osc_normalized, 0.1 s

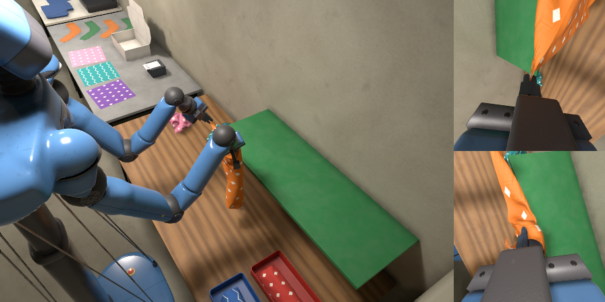R 616 -98 456, 44 37 -82, 90 -18 40, 6. L 616 107 458, 64 0 -77, -77 0 -64, 2. Base. Camera 118 -825 1348, 38 59 -72, 85 -52 2

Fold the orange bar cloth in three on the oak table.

[0.008, 0.000, -0.038, -0.047, -0.001, 0.001, 1.00, 0.011, -0.007, 0.005, 0.000, 0.000, 0.000, 1.00, 0.000, 0.000, 0.000]
